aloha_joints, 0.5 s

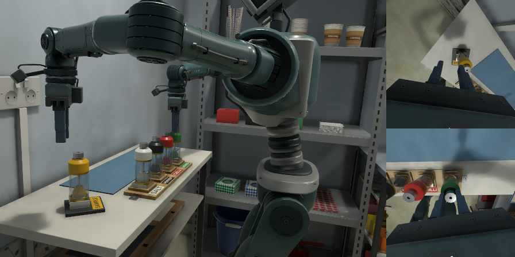R joints 93 42 -98 119 -91 84 -116, 381 -136 156, -1 0 -100, 22 -97 0, 25. L joints 108 65 -108 93 -83 88 -123, 468 387 211, 0 0 -100, 51 -86 0, 36. Torso joints 463. Base. Camera -21 978 369, 28 -94 -18, -96 -29 5
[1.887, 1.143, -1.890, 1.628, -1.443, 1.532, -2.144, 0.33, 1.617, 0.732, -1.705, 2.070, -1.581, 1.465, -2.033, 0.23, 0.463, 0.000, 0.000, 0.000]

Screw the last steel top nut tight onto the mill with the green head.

[1.889, 1.142, -1.889, 1.627, -1.442, 1.535, -2.144, 0.33, 1.627, 0.731, -1.713, 2.066, -1.570, 1.461, -0.942, 0.00, 0.462, 0.000, 0.000, 0.000]
